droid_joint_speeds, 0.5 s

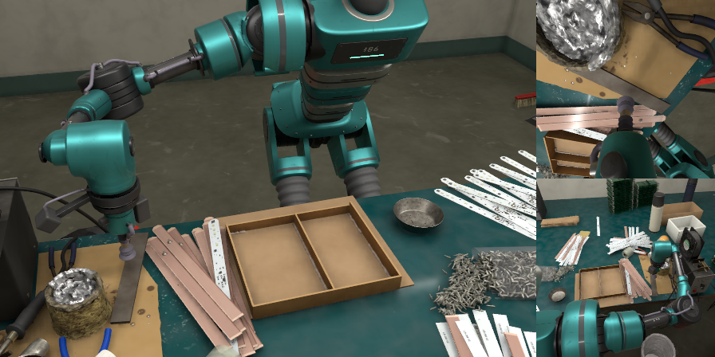R joints 59 75 -12 81 -106 101 -130, 414 -473 43, 0 0 -100, -83 -56 0, 40. Torso joints 295. Camera 1026 -397 566, -81 18 -56, 22 98 0

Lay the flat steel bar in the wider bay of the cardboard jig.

[-0.08, -0.02, -0.01, -0.01, -0.01, -0.10, 0.00, 1.00, 0.000]
